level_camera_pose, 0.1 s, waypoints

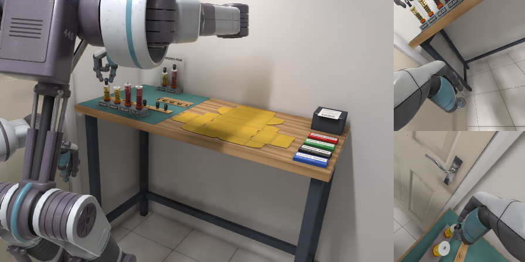R -378 352 1479, 1 100 1, -96 1 29, 11, tips 22 36 153, 23 80 155, 9 54 92. L -441 645 1131, 0 100 0, -19 0 -98, 20, tips 22 -38 153, 30 -78 154, 6 -78 154. Base. Camera 1333, 2 36 93, 100 -6 0
R406588620501600501404501529011t500500500i500500500m500500500 L390661533500600500481500402020t500500500i500500500m500500500 B500500500

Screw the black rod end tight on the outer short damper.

R405588620500600500405500469011t499500500 Li500499500
